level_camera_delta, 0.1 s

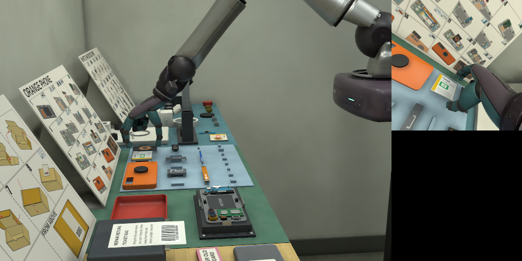R -156 357 1245, -1 100 0, -100 -1 -4, 67, tips 15 6 125, 24 88 126, 6 88 125, -10 40 66, -21 39 60. Base. Camera 406, -1 25 97, 100 2 0

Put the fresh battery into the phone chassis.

R493511505500497501501i500500500m500500500l500500500 B500500500
